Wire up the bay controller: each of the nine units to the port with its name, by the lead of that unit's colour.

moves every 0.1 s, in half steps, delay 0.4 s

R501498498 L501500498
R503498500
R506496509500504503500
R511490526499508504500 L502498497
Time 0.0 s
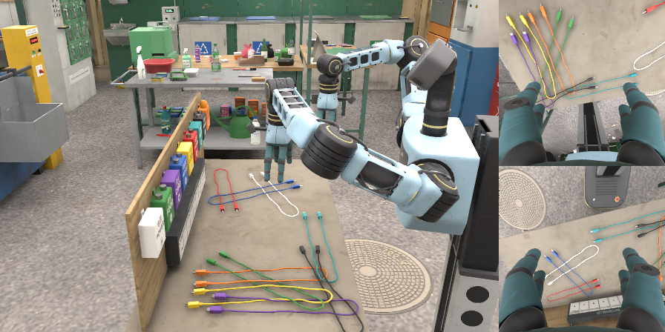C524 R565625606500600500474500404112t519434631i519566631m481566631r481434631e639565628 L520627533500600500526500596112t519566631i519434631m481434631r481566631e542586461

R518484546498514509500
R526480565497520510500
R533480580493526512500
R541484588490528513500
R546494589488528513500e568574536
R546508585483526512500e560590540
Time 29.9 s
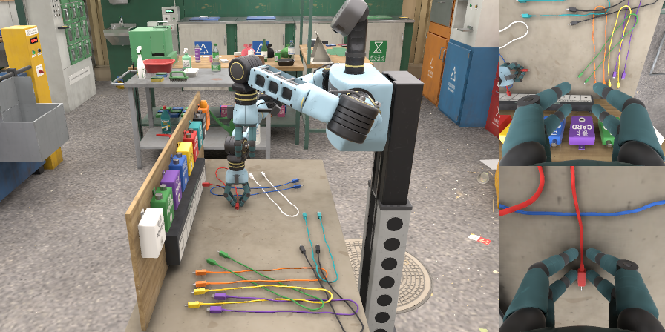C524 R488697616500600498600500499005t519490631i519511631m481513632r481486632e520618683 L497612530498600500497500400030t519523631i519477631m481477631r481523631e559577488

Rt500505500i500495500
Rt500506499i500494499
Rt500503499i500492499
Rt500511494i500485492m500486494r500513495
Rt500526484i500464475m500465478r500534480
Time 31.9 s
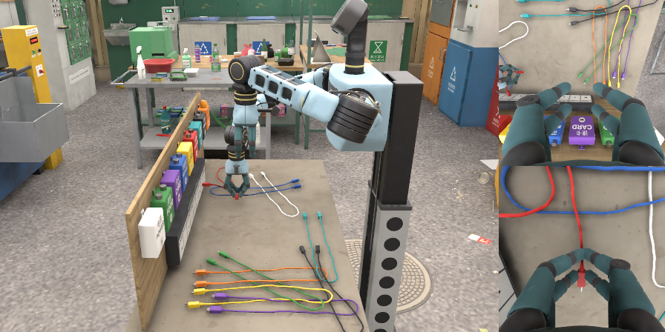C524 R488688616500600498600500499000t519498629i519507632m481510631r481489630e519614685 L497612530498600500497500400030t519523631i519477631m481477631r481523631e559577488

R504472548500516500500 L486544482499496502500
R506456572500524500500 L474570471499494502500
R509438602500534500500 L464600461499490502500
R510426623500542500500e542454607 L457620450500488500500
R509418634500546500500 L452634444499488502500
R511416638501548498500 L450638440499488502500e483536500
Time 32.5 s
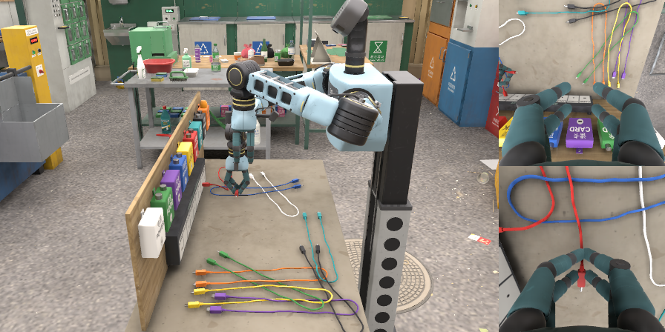C524 R488684623499600498600500491000t519498629i519507632m481510631r481489630e521611692 L495618527498600500498500400030t519523631i519477631m481477631r481523631e559579487

R510416640501548498500 L450640440499488502500
R510416640501548498500 L450642440500486503500
R509416637500548497500 L448642439499486504500
R510418633500546497500 L450640440498486503500
R510426617501542498500 L455636444498488503500
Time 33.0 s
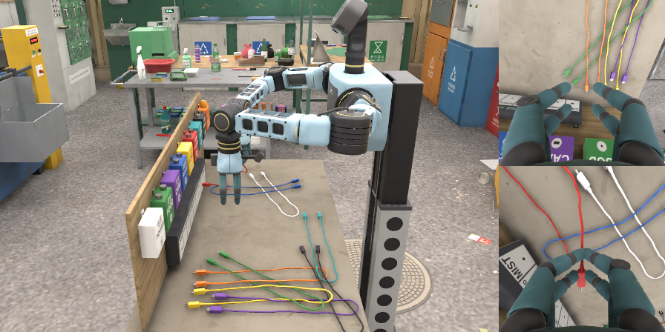C524 R490667650498600498591501459000t519498629i519507632m481510631r481489630e533602715 L484646515499600500507501400030t519523631i519477631m481477631r481523631e556586487

R508440599501534498500 L460630453498488503500
R507458568501524498500 L471612466498490503500
R503474542501514498500 L481588478499490504500
L491558488
L496532495
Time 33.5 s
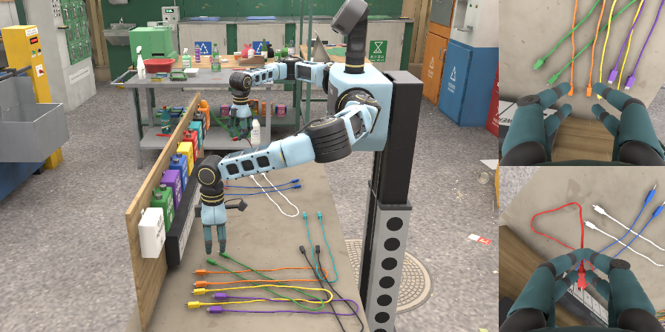C524 R491650677498600498573500432000t519498629i519507632m481510631r481489630e550596729 L474677503499600500517500401030t519523631i519477631m481477631r481523631e544592492

R503498502 L500514500499498502500
hold
hold
hold
hold
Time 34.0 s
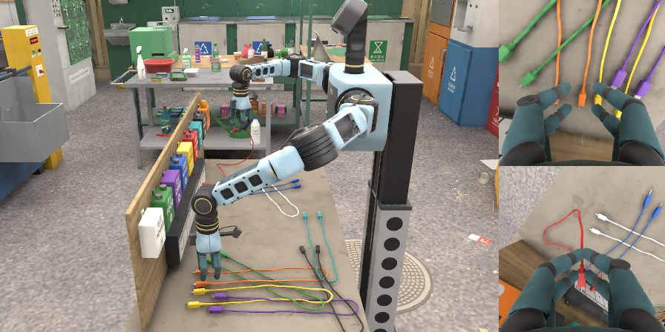C524 R491647682498600498569500428000t519498629i519507632m481510631r481489630e553595731 L471690500498600500521500402030t519523631i519477631m481477631r481523631e539597496

L504516498500514500500t500495500i500505500m500505500r500495500
L506532495500524500500
L505540496500522500500t500495500i500505500m500505500r500495500
L504536498t500495500i500505500m500505500r500495500
L503522500t500495500i500505500m500505500r500495500
L504510501t500495500i500505500m500505500r500495500
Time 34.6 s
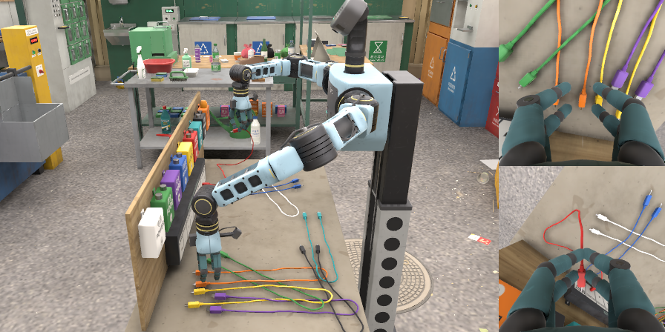C524 R491647682498600498569500428000t519498629i519507632m481510631r481489630e553595731 L471691500498600500518500402026t519521631i519479631m481479631r481521631e539599496

Lt500495500i500505500m500505500r500495500
Lt500495500i500505500m500505500r500495500
Lt500495500i500505500m500500499r500501500
Lt500495500i500505500m500499500r500501500
Lt500495500i500505500
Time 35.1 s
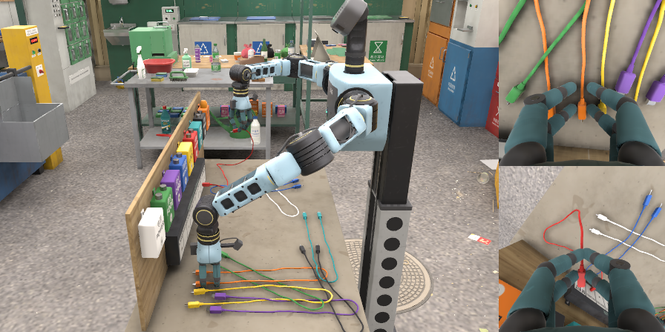C524 R491647682498600498569500428000t519498629i519507632m481510631r481489630e553595731 L471697499498600500510500401011t519513631i519486631m481486631r481514631e538601497

Lt500495500i500505500
Lt500495500i500506500m500501500
Lt500494499
Li500508499
Lt500489495i500515493m500512495r500487495
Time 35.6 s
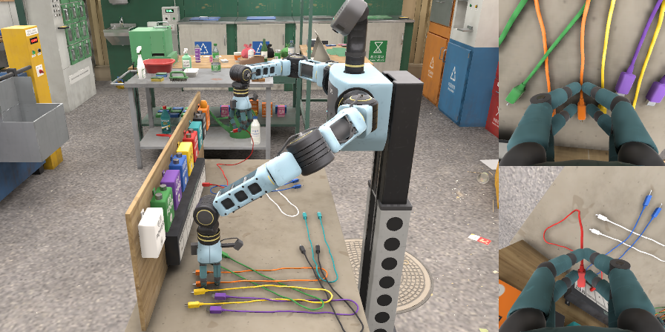C524 R491647682498600498569500428000t519498629i519507632m481510631r481489630e553595731 L471697499498600500510500401000t519507631i519491632m481486631r481514631e538601497

Lt500474484i500536475m500534480r500466480
Lt500463470i500548452m500547459r500453459
L501496498t500462466i500549444m500548452r500452451
L501488498t500464468
L503474500t500465469
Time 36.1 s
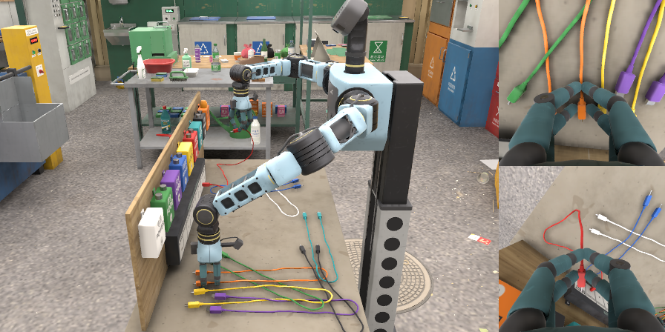C524 R491647682498600498569500428000t519498629i519507632m481510631r481489630e553595731 L471697499498600500510500401000t519506633i519492633m481488631r481512631e537601497

L502462501t500466470r500452452
L502458501
L502460501
L503470500
L502480501
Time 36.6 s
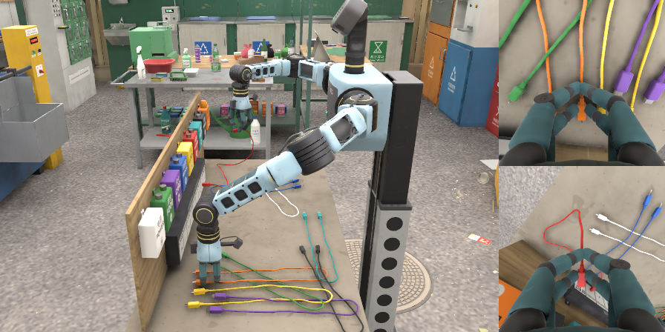C524 R491647682499600498569500428000t519498629i519507632m481510631r481489630e553595731 L471694499498600500511500401000t519501630i519493632m481489630r481511630e539599496

hold
hold
hold
hold
hold
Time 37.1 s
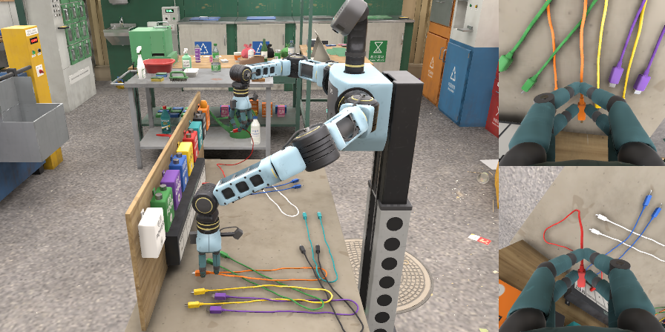C524 R491647682498600498569500428000t519498629i519507632m481510631r481489630e553595731 L471688499498600500510500401000t519501630i519493632m481489630r481511631e541597495

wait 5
L504490508
L505478516500502500500
L505452536
L505426556
L507398578500504500500
L510380593
L510368603500506500500
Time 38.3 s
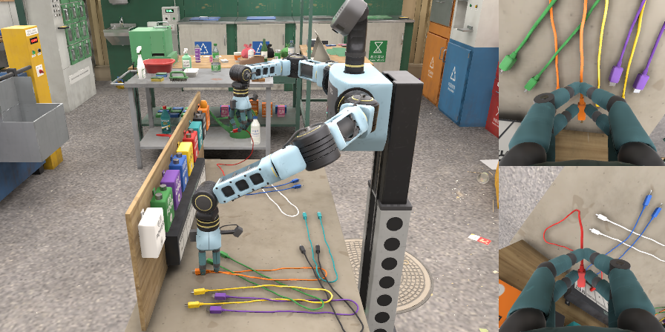C524 R491647682498600498569500428000t519498629i519507632m481510631r481489630e553595731 L472686501498600500510500400000t519501630i519493632m481489630r481511631e542596494

L511366606e492452511
L510374610501506498500
L511386616
L513414630501504498500
L515440644501504498500
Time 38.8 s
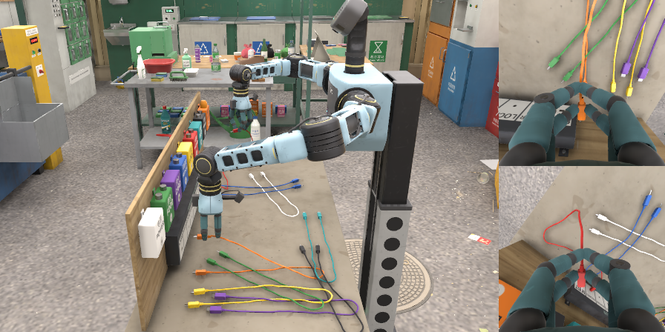C524 R491647682499600498569500428000t519498629i519507632m481510631r481489630e553595731 L473663519497600499507500400000t519501630i519493632m481489630r481511631e544588493

L515468656501506498500
L515488664e428472579
L515508664501504498500e427476590
L514526661501504498500
L515554649503506500500
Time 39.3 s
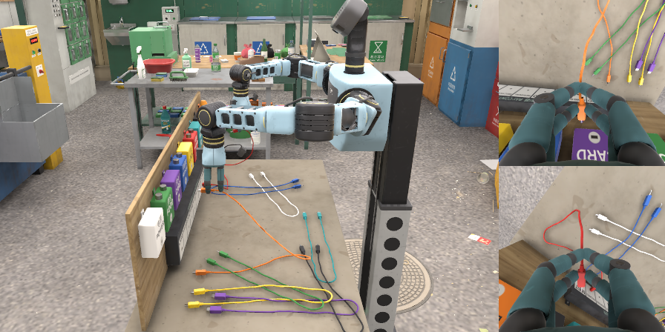C524 R491647682498600498569500428000t519498629i519507632m481510631r481489630e553595731 L474643546497600499504499400000t519501630i519493632m481489630r481511631e535579501

L514580638503506500500
L513602630
L512614624503504500500
L512620621503504500500
L510620617503506500500
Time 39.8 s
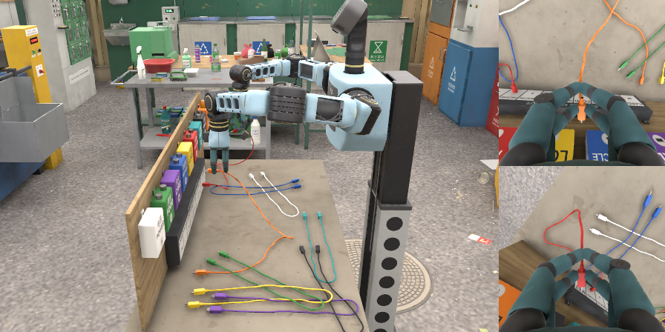C524 R491647683498600498569500428000t519498629i519507632m481510631r481489630e553595731 L477648580498600499501499400000t519501630i519493632m481489630r481511631e520578521

L500612607
L488598593503504502500
L472574567
L463552542
L466530522
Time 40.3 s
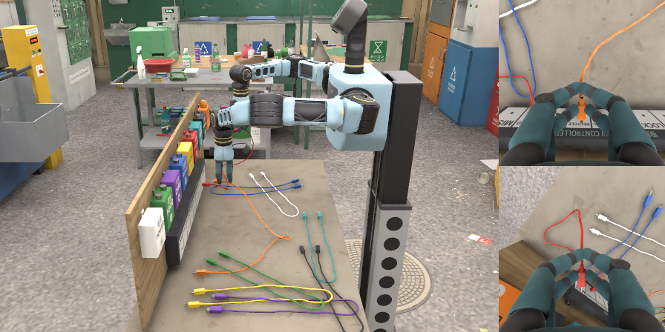C524 R491647683498600498569500428000t519498629i519507632m481510631r481489630e553595731 L478672606500600499497499400000t519501630i519493632m481489630r481511631e511592545

L476514509
hold
hold
L500500497
hold
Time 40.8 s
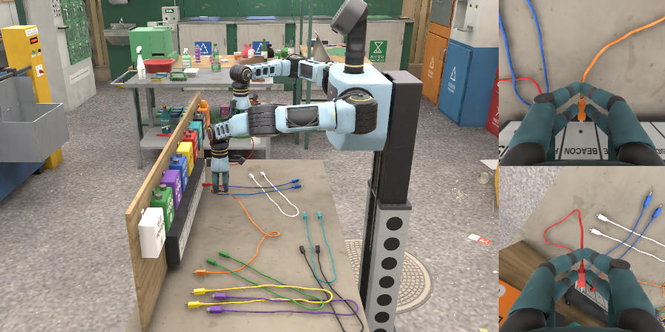C524 R491647683498600498569500428000t519498629i519507632m481510631r481489630e553595731 L472686618500600500496500400000t519501630i519493632m481489630r481511631e512602559

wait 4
L504498495
L502498494
hold
hold
hold
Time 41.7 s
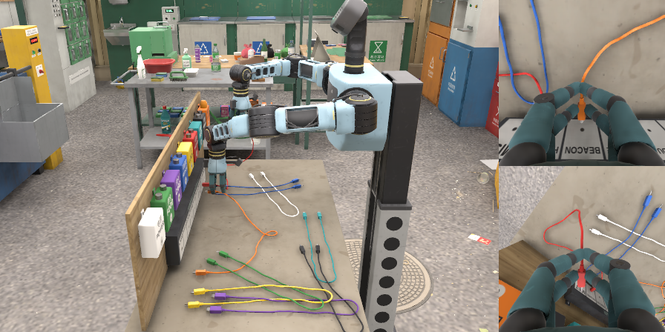C524 R491647683498600498569500428000t519498629i519507632m481510631r481489630e553595731 L470686618499600500496500400000t519501630i519493632m481489630r481511631e512602559

L490500497
L480500497
L477500498
L481498498
L486498499
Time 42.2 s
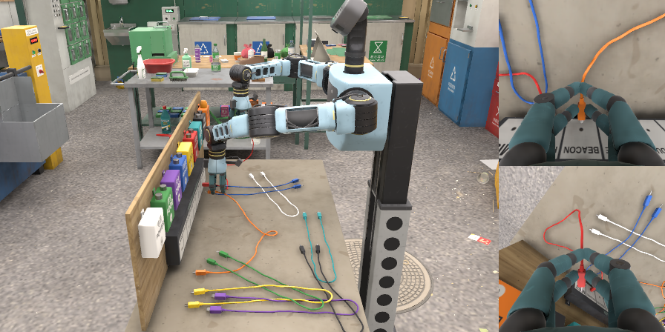C524 R491647683498600498569500428000t519498629i519507632m481510631r481489630e553595731 L470686618499600500496500400000t519501630i519493632m481489630r481511631e512602559

L490498500
L491498498
L492498497
L490498497
L488500496
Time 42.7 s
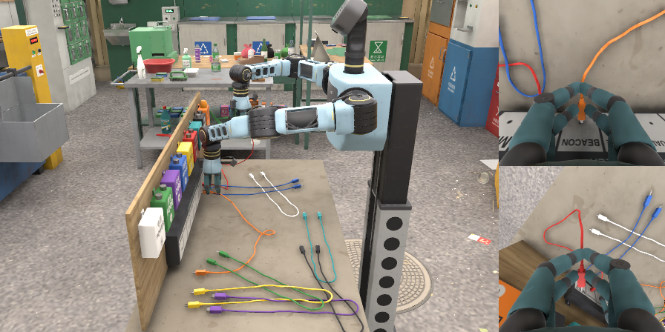C524 R491647683498600498569500428000t519498629i519507632m481510631r481489630e553595731 L465686618499600500496500400000t519501630i519493632m481489630r481511631e513604563

L487500498
L485500496
L482500497
L482500497
L487500498r500453452
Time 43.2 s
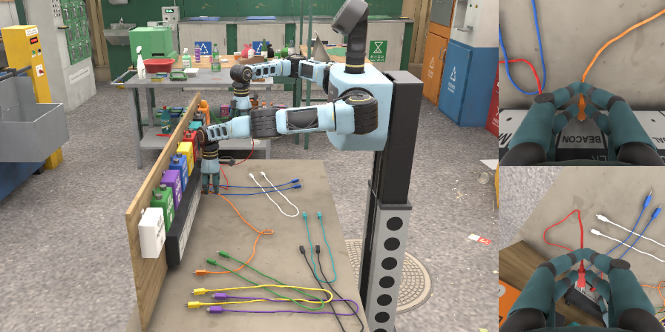C524 R492647683498600498569500428000t519498629i519507632m481510631r481489630e552595731 L464686618499600500496500400000t519501630i519493632m481489630r481511630e513605565

hold
L492500497
L496500495
L498500496
hold
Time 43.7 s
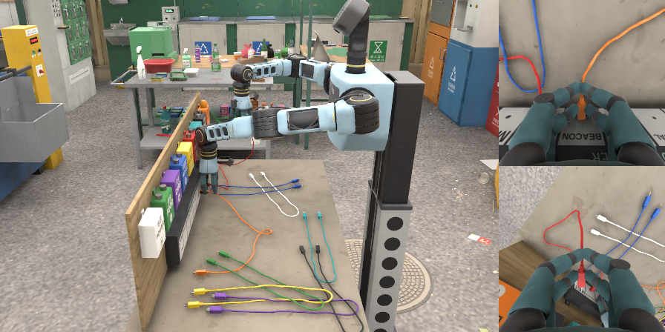C524 R492647683498600498569500428000t519498629i519507632m481510631r481489630e552595730 L463686618500600500496500400000t519501630i519493632m481489630r481511630e514606567

hold
hold
hold
L502500497
L508500496
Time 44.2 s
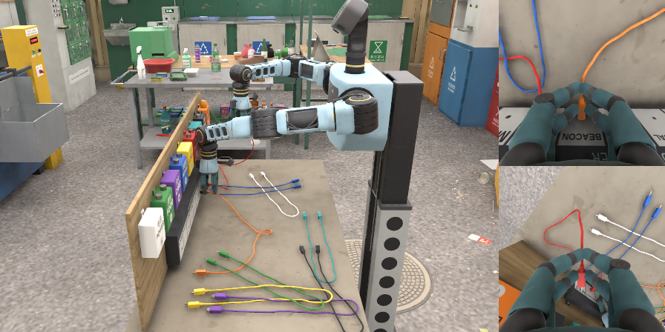C524 R491647683498600498569500428000t519498629i519507632m481510631r481489630e552595730 L463686618499600500496500400000t519501630i519493632m481489630r481511630e513606566

hold
L508498496
hold
hold
hold
Lt500469475i500546452m500545459r500455459
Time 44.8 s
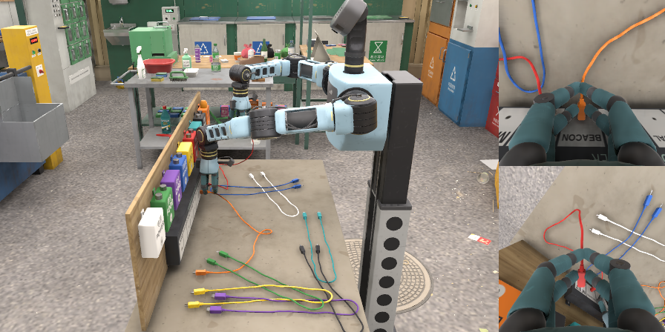C524 R491647683499600498569500428000t519498629i519507632m481510631r481489630e552595731 L463686618499600500496500400000t519501630i519493632m481489630r481511630e513605564

Lt500488490i500528478m500528482r500472482
Lt500512500i500497496m500500498r500501498
Lt500521501i500484499m500488500r500512500
Li500483501m500487501r500514501
Lm500488501r500512501
Lm500495501r500505501
L501500498m500499500r500501500
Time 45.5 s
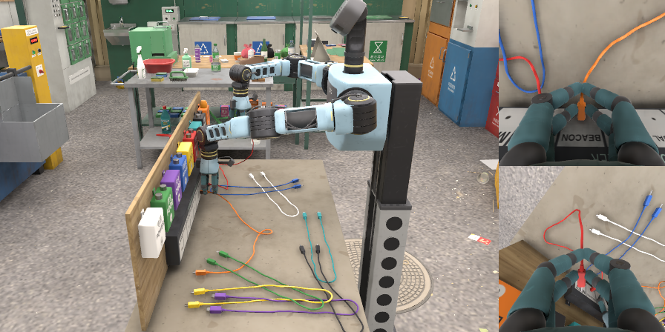C524 R491647683498600498569500428000t519498629i519507632m481510631r481489630e553595731 L463686618499600500496500400005t519512630i519491629m481486630r481514630e513605564

Lm500501500r500499500
hold
L505496496
L507492498
R500498493500502500500 L512484494
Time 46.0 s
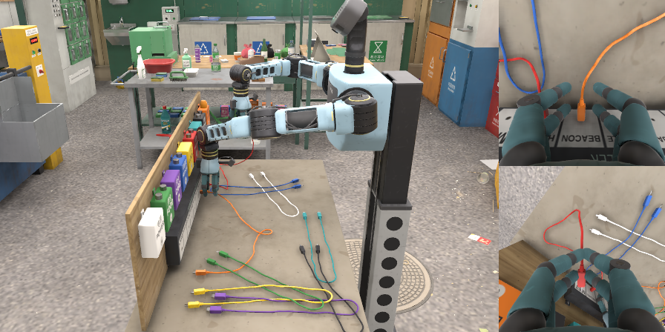C524 R491647683499600498569500428000t519498629i519507632m481510631r481489630e553595731 L463686618499600500496500400030t519523631i519477631m481476631r481524631e513605564

R499498484500506500500 L520474487
R496496459500514500500 L527460470
R490494427500524500500 L537446448
R484492391501534498500e422494451 L541436418
R479492362501544498500e401492428 L546432392
R476492342501550498500e392492407 L548430373
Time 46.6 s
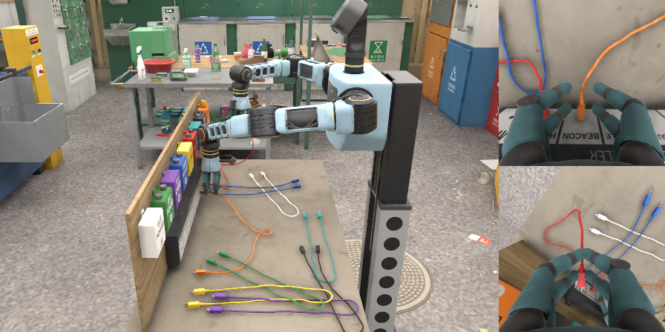C524 R491647681499600498567500426000t519498629i519507632m481510631r481489630e551595730 L465683617499600500496500400030t519523631i519477631m481476631r481523631e512601559

R473492332501554498500 L548428363
R473492330500554500500 L549426362
R472492331500554500500 L549426362
R466494342500550500500 L549428362498500499500
R459496362499544502500 L549428362e588474383
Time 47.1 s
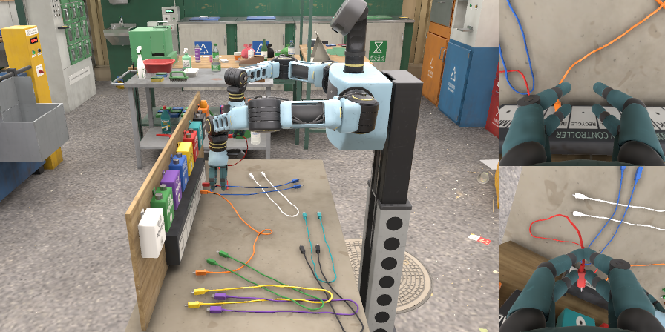C524 R486646656500600500543500410000t519498629i519507632m481510631r481489630e531594714 L474670597498600501496500400030t519523631i519477631m481476631r481523631e514587532

R452500394499536502500e465496386 L549428362e598480393
R448504433499524502500 L549428364
R455506466 L548428366
R467504490498506503500 L549428369
R482504501 L544434378498498499500
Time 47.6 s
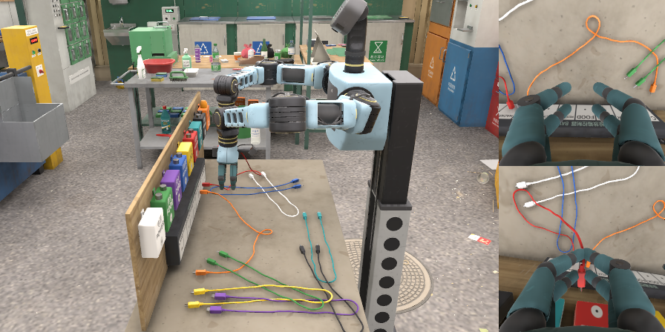C524 R478645620501600501505501400000t519498629i519507632m481510631r481489630e517593685 L485653564497600501496501400030t519523631i519477631m481476631r481523631e532580504

L539444394
R498500503 L529458422
L518472449
L510484473
hold
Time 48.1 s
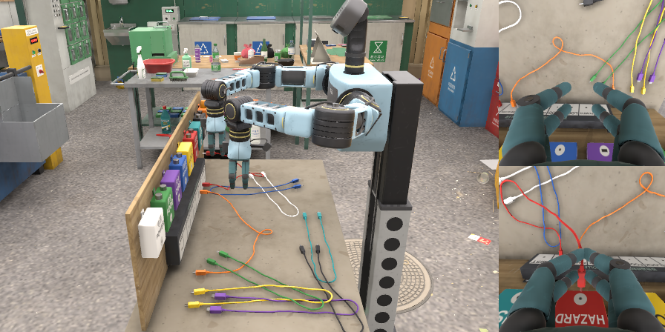C524 R471646615501600500499500400000t519498629i519507632m481510631r481489630e515593677 L494639539497600501496501400030t519523631i519477631m481476631r481523631e556585488

hold
hold
hold
hold
L502498504
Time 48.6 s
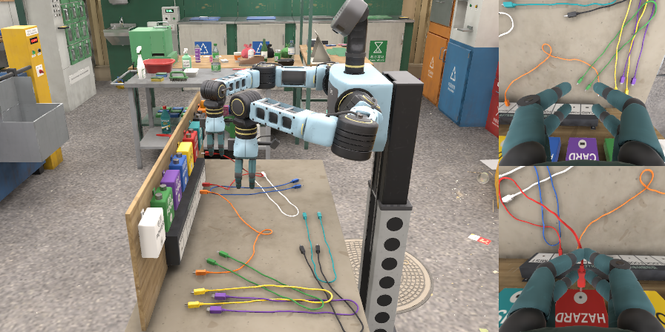C524 R470646615500600500499500400000t519498629i519507632m481510631r481489630e515593677 L497635530498600501497501400030t519523631i519477631m481476631r481523631e561587486

hold
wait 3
R493498502500500497500
R485498504499500494500
R482498504
R482498504
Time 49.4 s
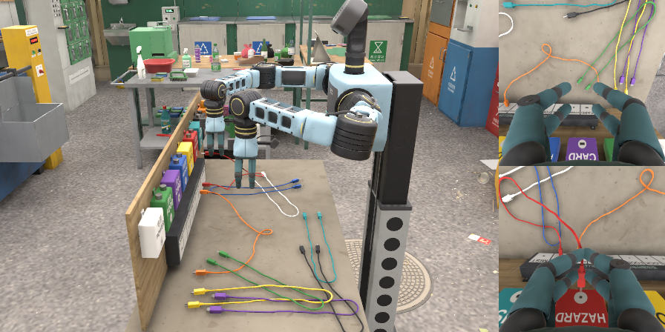C524 R471646615500600500499500400000t519498629i519507632m481510631r481489630e515593677 L497635530498600500497500400030t519523631i519477631m481476631r481523631e560587486

R488498503
R490498503
R493498502
R493498502
R492500504
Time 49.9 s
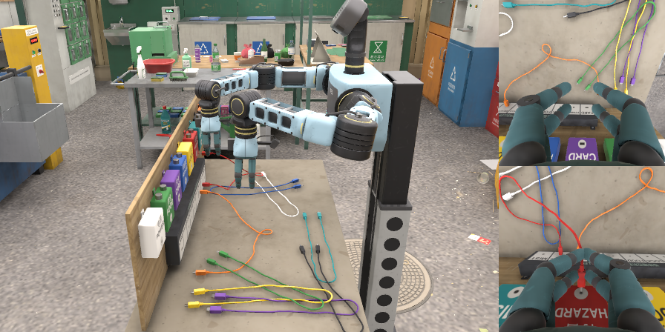C524 R467646615503600500499500400000t519498629i519507632m481510631r481489630e515593674 L497635530498600500497500400030t519523631i519477631m481476631r481523631e560587486

R490500503
R488500503
R488500503
R488500503
R486502505 L500500503
